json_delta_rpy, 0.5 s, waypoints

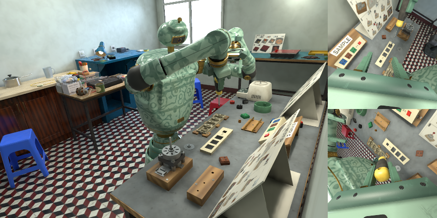R 493 -111 331, -28 47 -84, 77 -41 -49, 32. L 436 92 326, 33 -58 -75, -87 -49 0, 56. Base. Camera 954 -807 581, -70 60 -39, 67 73 -8

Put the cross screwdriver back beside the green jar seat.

{"right": {"position": {"x": 4.2, "y": 83.2, "z": -16.6}, "rotation": {"roll": 16.5, "pitch": -29.9, "yaw": 37.4}, "grip": 0.20}, "left": {"position": {"x": 5.5, "y": -9.0, "z": -12.4}, "rotation": {"roll": -0.1, "pitch": 0.0, "yaw": 0.0}}}
